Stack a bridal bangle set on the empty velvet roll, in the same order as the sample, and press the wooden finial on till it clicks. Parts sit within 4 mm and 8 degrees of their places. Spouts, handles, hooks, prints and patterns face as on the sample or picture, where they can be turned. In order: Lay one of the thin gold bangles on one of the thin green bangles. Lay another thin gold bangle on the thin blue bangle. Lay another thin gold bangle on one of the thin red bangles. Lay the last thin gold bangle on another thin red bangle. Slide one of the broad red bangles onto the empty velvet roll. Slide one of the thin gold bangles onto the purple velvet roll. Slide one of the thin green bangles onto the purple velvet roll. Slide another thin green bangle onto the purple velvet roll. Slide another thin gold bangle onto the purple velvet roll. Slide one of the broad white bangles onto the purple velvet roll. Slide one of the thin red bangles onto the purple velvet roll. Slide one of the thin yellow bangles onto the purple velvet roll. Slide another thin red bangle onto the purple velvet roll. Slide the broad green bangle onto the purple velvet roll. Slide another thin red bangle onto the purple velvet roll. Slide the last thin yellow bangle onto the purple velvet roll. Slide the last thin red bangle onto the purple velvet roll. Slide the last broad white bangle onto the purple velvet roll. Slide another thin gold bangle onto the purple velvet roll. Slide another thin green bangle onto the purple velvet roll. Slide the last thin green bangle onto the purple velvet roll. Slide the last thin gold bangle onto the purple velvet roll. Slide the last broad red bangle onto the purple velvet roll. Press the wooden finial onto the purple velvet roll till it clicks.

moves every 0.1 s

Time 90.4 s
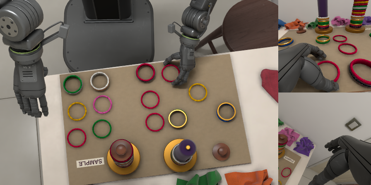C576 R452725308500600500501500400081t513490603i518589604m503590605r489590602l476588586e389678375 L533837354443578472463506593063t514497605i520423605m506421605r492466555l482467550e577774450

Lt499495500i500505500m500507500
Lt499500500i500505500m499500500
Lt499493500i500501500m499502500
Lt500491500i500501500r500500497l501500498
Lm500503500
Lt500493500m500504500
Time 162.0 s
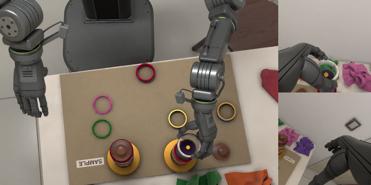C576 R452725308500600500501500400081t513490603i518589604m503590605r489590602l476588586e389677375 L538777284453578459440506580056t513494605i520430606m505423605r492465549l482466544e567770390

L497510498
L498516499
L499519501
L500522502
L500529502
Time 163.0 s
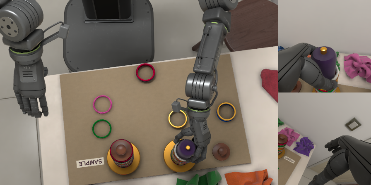C576 R452725308500600500501500400081t513490603i518589604m503590605r489590602l476588586e389678375 L538799284453578459440506580055t513494605i520430605m505423605r492465549l482466544e563776394

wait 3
Lt499495500i499500500m500505500r500499499
L499500501t500498500m500502500r500499500
Lt500501500i500499500m500499500r500501500
Lt500501500i500498500m500499500r500501500
L500499501t500502500i500498500m500498500
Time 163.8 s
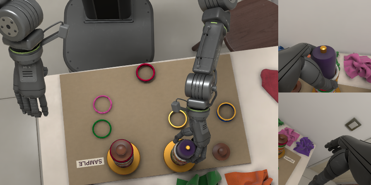C576 R452725308500600500501500400081t513490603i518589604m503590605r489590602l476588586e389678375 L538799284453578458440507580058t513495605i521430605m506421605r492466549l482466544e563776394

L500497502t500503500i500497500m500498500
L502496503t500506500i500491500m500495500r500500501l500500501
L505495505t500511500i499482499m500490500r500500502
L512495511t500510499i499486499r500499504l500501505
L519496518m500496500r500500503
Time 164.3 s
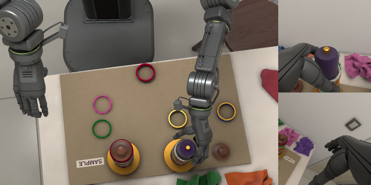C576 R452725308500600500501500400081t513490603i518589604m503590605r489590602l476588586e389678375 L540798285453578459440506580081t513506604i520413605m506412606r492465551l482466546e565776395

L524498524m500501500r500500503l500500503
L524502527500502500500l500500501
L519513529500506500500r500500502l500500501
L513524530500511500500i500501501
L506534532500515500500r500501502l501501501
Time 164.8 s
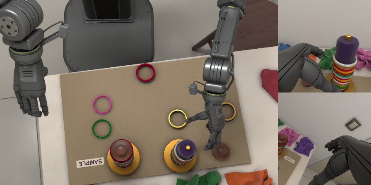C576 R452725308500600500501500400081t513490603i518589604m503590605r489590602l476588586e389678375 L549802297450578462445506584081t513508604i520412605m506413605r492466554l482467549e575774407

L499539532500518500500
L492541531500520500500
L487540528500520500500
L481539524500520500500
L476539520500519500500
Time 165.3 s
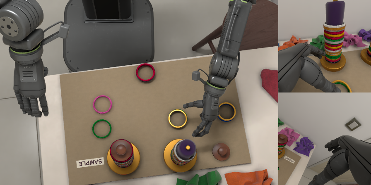C576 R452725308500600500501500400081t513490603i518589604m503590605r489590602l476588586e389678375 L545820310441578478473507596081t513508604i520413605m506413606r492467556l482468550e581769413

L475537513500515500500
L479532507500511500500
L486520503
L493509502
hold
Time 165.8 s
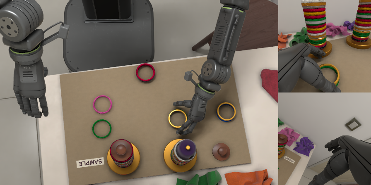C576 R452725308500600500501500400081t513490603i518589604m503590605r489590602l476588586e389678375 L538833314438578487488507599081t513508604i520413605m506413606r492467556l482468550e577773410

hold
hold
L499505502t500494501i500503500m500502500
L499511502t500489501i500508500m500508500
Lt499486501i500512500m500511500
L499503501t499489500i500511500m500511500
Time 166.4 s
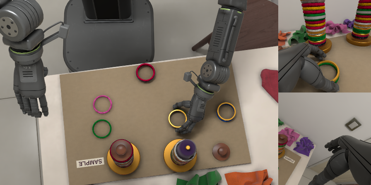C576 R452725308500600500501500400081t513490603i518589604m503590605r489590602l476588586e389678375 L537836314438578487488506599065t513498605i520422605m506420606r492467556l482468550e575775410

L500498501500500500500t500497500i500505500m500511500
L500498501t500501500i500505500m499500500
Lt500496500i500501500m500501500
Lt500490500i500502500r500500498l500499498
Lt500492500m500503500l500500498
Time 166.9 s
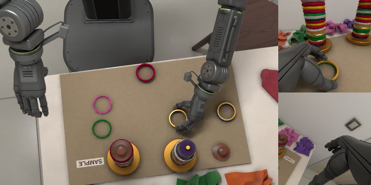C576 R452725308500600500501500400081t513490603i518589604m503590605r489590602l476588586e389678375 L538836314438578488488506599056t513494605i520429605m505423606r492467555l482467549e575775410

Lt500495500m500505499r500500497l500500498
L499499501i500501500l500500498
Lt500496500m500506499r500500498
L499497501t500495500i500501500r500500498l500499498
L499493501
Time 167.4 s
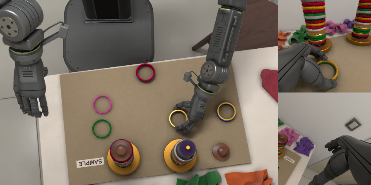C576 R452725308500600500501500400081t513490603i518589604m503590605r489590602l476588586e389678375 L538835314438578488488506599054t513493605i520430605m505424605r492467552l482467546e575775410

L500483500
L500472499500498500500r499499499
L503458496500495500500
L505447494500491500500
L506440492500488500500
